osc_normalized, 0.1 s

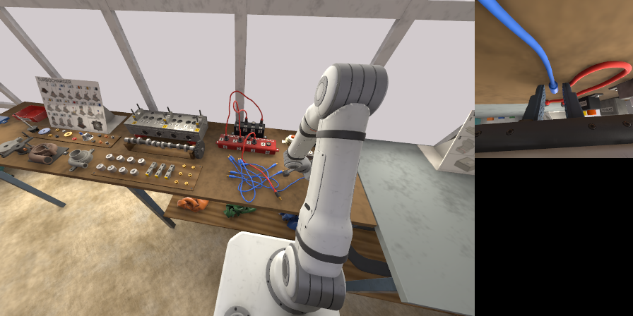R 505 -144 17, 24 -70 -68, 94 34 -1, 25. Base. Head 10 50. Camera 0 163 672, 63 11 -77, 17 -98 0

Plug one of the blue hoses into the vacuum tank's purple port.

[0.000, 0.000, 0.000, 0.000, 0.000, 0.000, 1.00, 0.000, 0.000, 0.000, 0.000, 0.000]
